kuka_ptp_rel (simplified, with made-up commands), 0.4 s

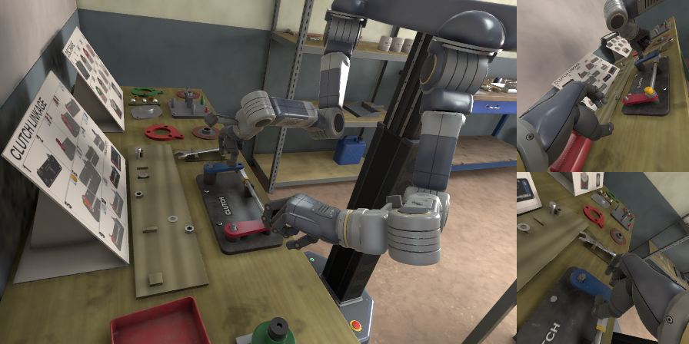R joints -57 44 38 67 -65 -111 99, 475 -60 72, 3 -3 -100, 3 -100 3, 27, tips 16 17 106, 16 76 107, 6 43 74, -10 40 66, -21 39 60. L joints 61 30 -27 81 79 -96 -73, 477 310 128, 26 -39 -89, -50 73 -46, 40, tips 15 -19 124, 24 -74 125, 6 -75 125, -10 -40 66, -22 -40 59. Torso joints 659. Base. Camera 741 694 527, -38 -77 -51, -92 36 15

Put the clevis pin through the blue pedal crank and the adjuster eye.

R: PTP_REL {A1 -0.28, A2 0.36, A3 0.45, A4 0.48, A5 -0.69, A6 -0.19, A7 -0.68}
R: GRIP(27.5)
R: SET_index({index_x 0.3, index_y 1.0, index_z 1.1})
L: GRIP(40.0)
